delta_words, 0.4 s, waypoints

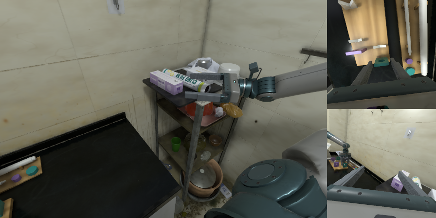R 107 254 521, -96 7 28, 27 -11 96, 128. L -576 541 217, 0 100 0, -59 0 81, 68. Base. Head -41 35. Camera 1385, 0 58 81, 100 0 0

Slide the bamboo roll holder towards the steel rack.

R right 0 L right 0 tipaway 0 close 40 B500500500
